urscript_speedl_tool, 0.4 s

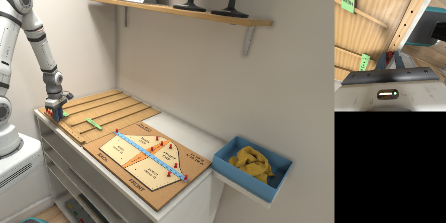R -513 620 1023, 1 100 0, -19 0 -98, 24. Base. Camera 665, 5 45 89, 99 -10 0

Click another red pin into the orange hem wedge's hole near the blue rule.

speedl(in_tool([0.000, -0.001, 0.001, 0.00, 0.00, 0.00]), a=5)
rq_move(255)
set_base([0.000, 0.000, 0.000])
